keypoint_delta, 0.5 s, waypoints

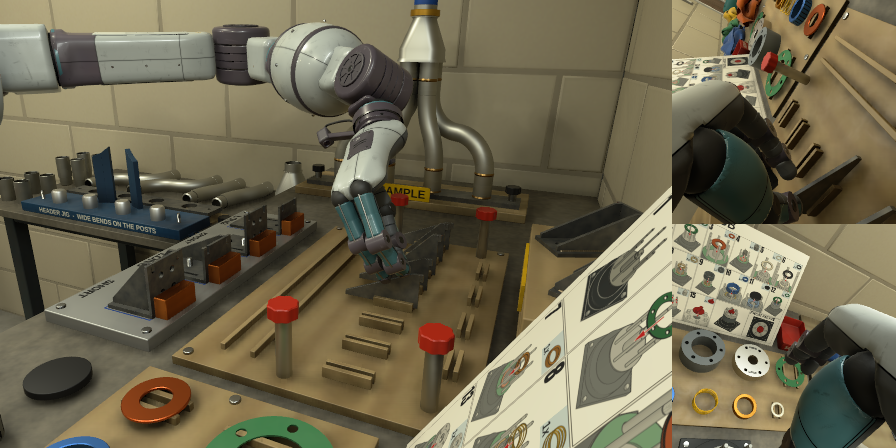R -342 -26 209, 0 100 0, 70 0 -71, 119, tips 21 -14 152, 30 130 154, 6 130 155. L 72 234 537, 39 88 -26, 42 8 90, 14, tips 21 -41 153, 29 -75 154, 6 -76 154. Base. Camera 295, 1 33 94, 100 -2 0

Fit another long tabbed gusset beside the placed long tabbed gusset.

R500500501 L505521498504500504500499496t500500500i500500500m500500500 B500500500
